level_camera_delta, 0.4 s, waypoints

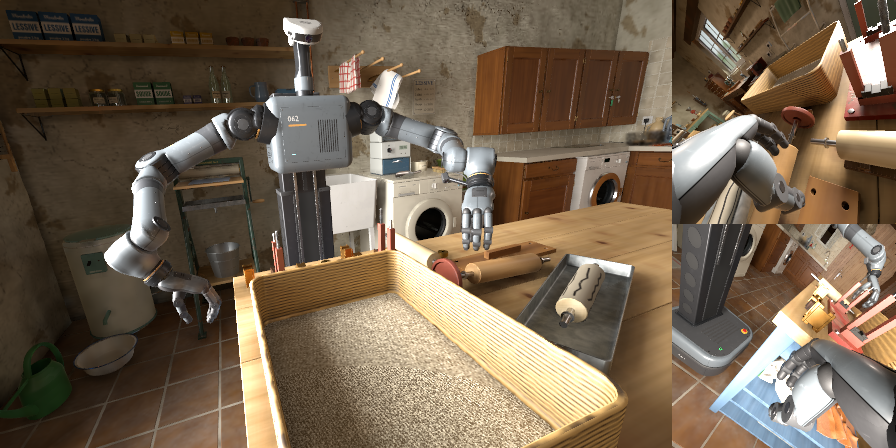R -371 410 676, 2 100 -1, 93 -1 37, 33, tips 16 22 123, 26 72 125, 6 71 125, -15 72 121. L 321 270 721, -2 99 -10, 39 10 92, 62, tips 17 -7 124, 27 -86 125, 6 -86 125, -16 -86 121. Base. Camera 1163, -2 28 96, 100 6 0

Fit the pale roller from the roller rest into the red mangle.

R500500500500500500501t500500500i500500500m500500500r500500500 L430505567507556497501t500500500i500500500m500501500r500501500 B500500500
